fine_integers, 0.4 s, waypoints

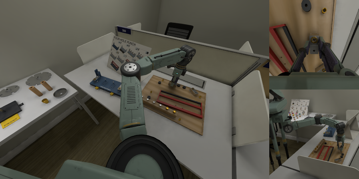R 797 -175 53, 0 0 -100, 91 -41 0, 26. Base. Head 12 48. Camera 234 16 543, 65 14 -74, 21 -98 0
79691,-17542,5280,-26362,-17064,22,2567,0,0,0,2079,8381

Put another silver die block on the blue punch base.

78792,-12297,11975,-25718,-18046,-20,1689,0,24,4,2074,8380
